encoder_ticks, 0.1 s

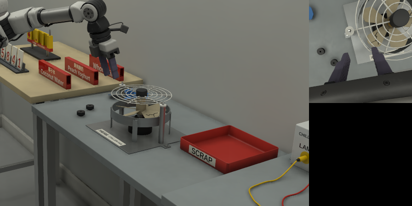R joints -36 104 68 113 80 92 -60, 668 -198 186, 23 -16 -96, -36 -93 7, 46. Torso joints 543. Camera -665 -1216 667, 80 50 -33, 55 -84 5
1636,3235,2827,3336,2955,3096,1363,46,543

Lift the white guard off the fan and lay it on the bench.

1707,3259,2829,3314,2986,3068,1394,46,543
